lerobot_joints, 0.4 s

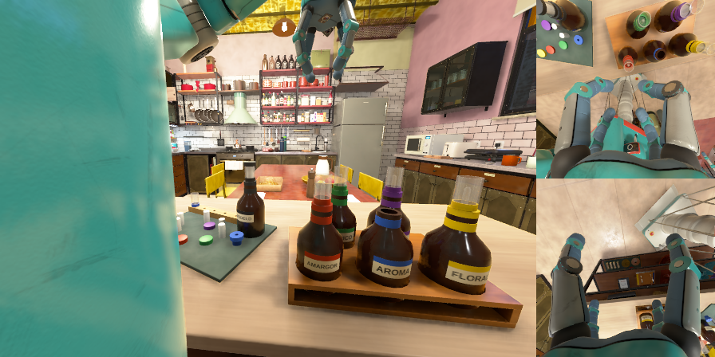R joints 81 87 -49 133 116 -99 -21, 307 -298 304, 0 0 -100, 0 100 0, 126, tips 0 -73 123, 72 0 123, 0 72 123, -72 0 123. L joints 105 82 -65 105 -60 110 48, 378 317 416, 0 -1 -100, 100 -9 0, 49, tips 0 32 123, 31 0 123, 0 -31 123, -31 0 123. Torso joints 447. Base. Head 59 12. Camera 125 79 295, 51 84 -20, 86 -52 0
{"right_j1.pos": 80.5, "right_j2.pos": 86.9, "right_j3.pos": -48.8, "right_j4.pos": 132.7, "right_j5.pos": 116.4, "right_j6.pos": -99.0, "right_j7.pos": -21.5, "right_grip.pos": 100, "right_thumb_x.pos": 0.0, "right_thumb_y.pos": -72.6, "right_thumb_z.pos": 123.2, "right_index_x.pos": 72.4, "right_index_y.pos": 0.0, "right_index_z.pos": 123.3, "right_middle_x.pos": 0.0, "right_middle_y.pos": 72.4, "right_middle_z.pos": 123.3, "right_ring_x.pos": -72.4, "right_ring_y.pos": 0.0, "right_ring_z.pos": 123.3, "left_j1.pos": 105.1, "left_j2.pos": 81.5, "left_j3.pos": -65.3, "left_j4.pos": 104.9, "left_j5.pos": -59.7, "left_j6.pos": 109.9, "left_j7.pos": 48.4, "left_grip.pos": 39, "left_thumb_x.pos": 0.0, "left_thumb_y.pos": 31.6, "left_thumb_z.pos": 122.7, "left_index_x.pos": 30.6, "left_index_y.pos": 0.0, "left_index_z.pos": 123.1, "left_middle_x.pos": 0.0, "left_middle_y.pos": -31.1, "left_middle_z.pos": 123.2, "left_ring_x.pos": -30.7, "left_ring_y.pos": 0.0, "left_ring_z.pos": 123.3, "t1.pos": 447.5, "forward.pos": 0.0, "left.pos": 0.0, "turn_left.pos": 0.0, "pan.pos": 58.9, "tilt.pos": 11.6}

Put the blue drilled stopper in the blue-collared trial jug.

{"right_j1.pos": 80.4, "right_j2.pos": 87.1, "right_j3.pos": -48.8, "right_j4.pos": 132.8, "right_j5.pos": 116.3, "right_j6.pos": -98.8, "right_j7.pos": -21.6, "right_grip.pos": 100, "right_thumb_x.pos": 0.0, "right_thumb_y.pos": -72.5, "right_thumb_z.pos": 123.2, "right_index_x.pos": 72.3, "right_index_y.pos": 0.0, "right_index_z.pos": 123.3, "right_middle_x.pos": 0.0, "right_middle_y.pos": 72.3, "right_middle_z.pos": 123.3, "right_ring_x.pos": -72.3, "right_ring_y.pos": 0.0, "right_ring_z.pos": 123.3, "left_j1.pos": 105.9, "left_j2.pos": 96.1, "left_j3.pos": -70.6, "left_j4.pos": 109.0, "left_j5.pos": -59.5, "left_j6.pos": 109.7, "left_j7.pos": 53.1, "left_grip.pos": 39, "left_thumb_x.pos": 0.0, "left_thumb_y.pos": 31.6, "left_thumb_z.pos": 122.8, "left_index_x.pos": 30.9, "left_index_y.pos": 0.0, "left_index_z.pos": 123.2, "left_middle_x.pos": 0.0, "left_middle_y.pos": -30.8, "left_middle_z.pos": 123.4, "left_ring_x.pos": -31.0, "left_ring_y.pos": 0.0, "left_ring_z.pos": 123.3, "t1.pos": 447.7, "forward.pos": 0.0, "left.pos": 0.0, "turn_left.pos": 0.0, "pan.pos": 58.9, "tilt.pos": 11.6}
